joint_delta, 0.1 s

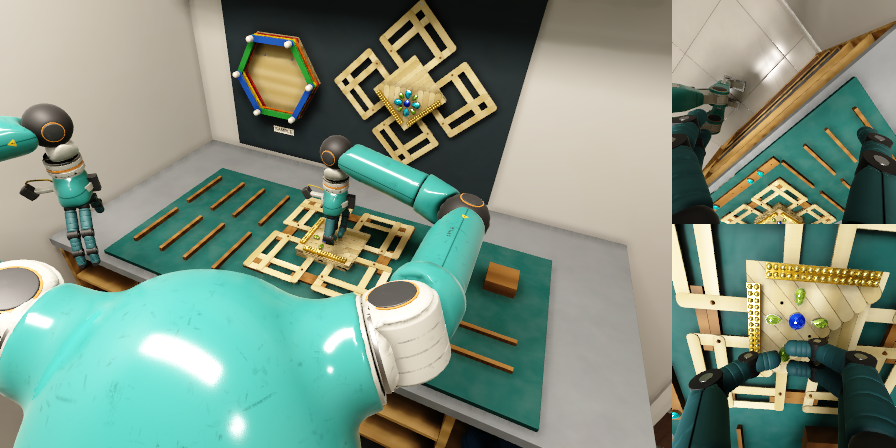R joints 95 52 -58 92 84 -98 76, 542 -146 867, -1 0 -100, 96 -29 -1, 4, tips 0 -12 130, 12 9 131, -12 10 131. L joints 120 105 -82 125 -71 90 66, 392 338 980, 1 0 -100, 94 33 1, 126, tips 0 88 138, 12 -86 139, -12 -87 139. Torso joints 401. Base. Camera -246 -155 1507, 80 1 -60, 3 -100 2

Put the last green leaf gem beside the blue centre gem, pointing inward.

R494491494475484512504496t500502499i500498499m500498499 Lt500500500i500500500m500500500 B500500500
